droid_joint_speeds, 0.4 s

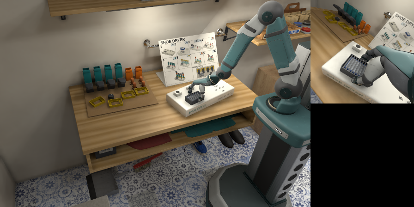R joints 57 23 140 -23 24, 322 -349 884, 25 6 -97, 25 -97 0, 56, tips 15 9 124, 24 80 126, 7 80 126. Torso joints 628. Base. Camera 976 650 1751, -30 -73 -62, -93 37 1

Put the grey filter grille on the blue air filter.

[0.00, 0.00, 0.00, 0.00, 0.00, 0.25, 0.000, -0.016, 0.000, 0.000, 0.021, 0.000, 0.000, 0.024, 0.000, 0.000, 0.000, 0.000, 0.000]
